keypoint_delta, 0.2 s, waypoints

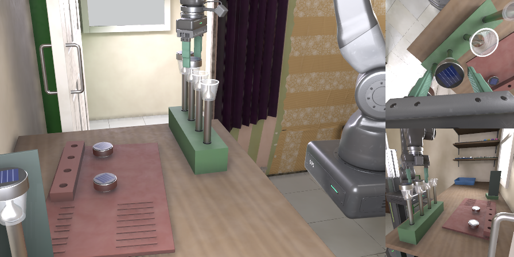R 2 272 1145, 0 100 0, -39 0 -92, 70. Camera 527, 1 39 92, 100 -1 0

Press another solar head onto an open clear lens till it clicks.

R499480500500500500500500500
